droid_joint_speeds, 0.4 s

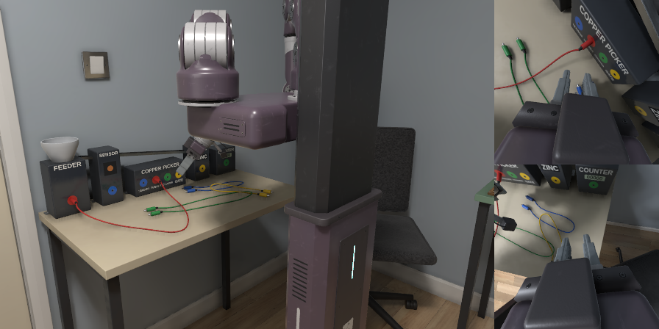R joints 40 38 30 119 -53 -38 -9, 383 -315 182, 54 20 -82, 35 -94 0, 26. L joints -43 72 16 67 118 -43 -40, 491 -28 95, 42 43 -80, 70 -71 -1, 26. Torso joints 801. Base. Camera -561 684 455, 69 -68 -26, -70 -71 0

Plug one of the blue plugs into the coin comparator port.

[0.00, 0.00, 0.00, 0.00, 0.01, 0.00, -0.01, 0.72, -0.18, 0.68, -0.41, -0.73, 0.60, -0.48, -0.28, 0.72, 0.000, 0.000, 0.000, 0.000]
